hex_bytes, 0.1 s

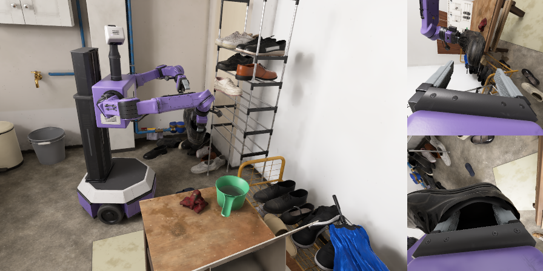R 1 530 1181, -13 91 39, 17 41 -90, 75. L -82 426 1450, 34 46 -82, -18 89 42, 94. Base. Camera 1277, 3 43 90, 100 -6 0

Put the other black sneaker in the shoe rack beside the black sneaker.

84B7CF8378237F07830097FF80381F800800800000800800800
